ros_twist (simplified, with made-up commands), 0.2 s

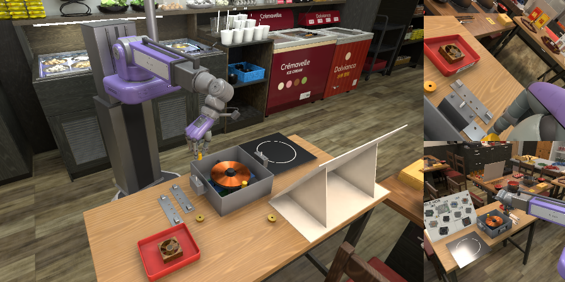R 624 -136 149, 1 -1 -100, -8 -100 1, 0, tips 15 35 122, 16 63 122, 7 33 72, -8 29 65, -17 31 58. Base. Camera 1161 -621 668, -59 60 -54, 71 70 0

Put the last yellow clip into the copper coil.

twist: {linear: {x: -0.002, y: 0.229, z: -0.046}, angular: {x: 0.00, y: 0.00, z: 0.00}}
gripper: {position: 0.000}
thumb: {thumb_x: 0.000, thumb_y: 0.000, thumb_z: 0.000}
index: {index_x: 0.000, index_y: 0.000, index_z: 0.000}
middle: {middle_x: 0.000, middle_y: 0.000, middle_z: 0.000}
ring: {ring_x: 0.000, ring_y: 0.000, ring_z: 0.000}
little: {little_x: 0.000, little_y: 0.000, little_z: 0.000}
cmd_vel: {linear: {x: 0.000, y: 0.000}, angular: {z: 0.00}}
